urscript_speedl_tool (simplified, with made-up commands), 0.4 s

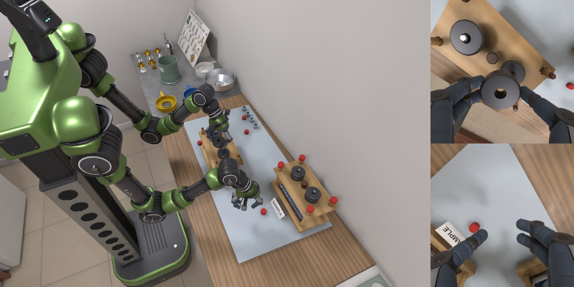R 91 955 485, 0 100 0, -99 0 17, 41, tips 0 -30 146, 12 29 147, -12 28 146. L -14 845 743, -1 100 1, 81 1 -59, 48, tips 0 32 145, 12 -33 146, -12 -34 147. Base. Camera 1085, -3 76 65, 100 4 0

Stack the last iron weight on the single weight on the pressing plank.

right: speedl(in_tool([0.000, 0.000, 0.000, 0.00, 0.00, 0.00]), a=5)
right: rq_move(171)
right: set_thumb([0.000, 0.000, 0.000])
right: set_index([0.000, 0.000, 0.000])
right: set_middle([0.000, 0.000, 0.000])
left: speedl(in_tool([0.002, 0.020, 0.027, 0.01, -0.02, -0.01]), a=5)
left: rq_move(188)
left: set_thumb([0.000, 0.000, 0.000])
left: set_index([0.000, 0.000, 0.000])
left: set_middle([0.000, 0.000, 0.000])
set_base([0.000, 0.000, 0.000])
